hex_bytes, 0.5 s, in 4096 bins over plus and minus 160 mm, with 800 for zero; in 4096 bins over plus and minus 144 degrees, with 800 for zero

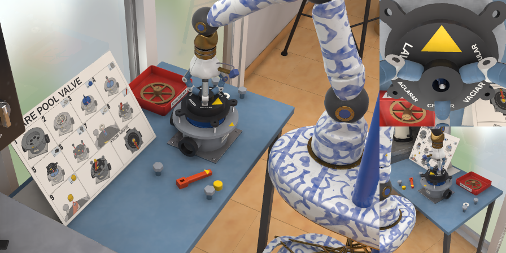R 42 1040 1363, 0 100 0, -87 0 -50, 38, tips 0 -30 133, 23 14 132, -21 12 131. Base. Camera 1195, 0 64 76, 100 0 0

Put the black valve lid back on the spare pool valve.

8067FE893800800800D6A800800800800800800800800800800800800
